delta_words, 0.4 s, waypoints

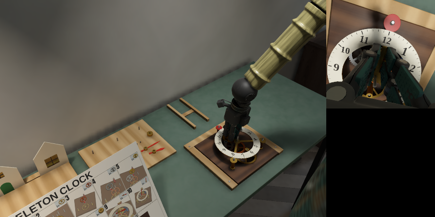R 248 839 840, -7 99 9, 80 0 60, 13. Base. Camera 918, -2 64 77, 100 3 0

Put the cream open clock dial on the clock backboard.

R left 3 up 31 away 1 tipnear 1 open 37 B500500500
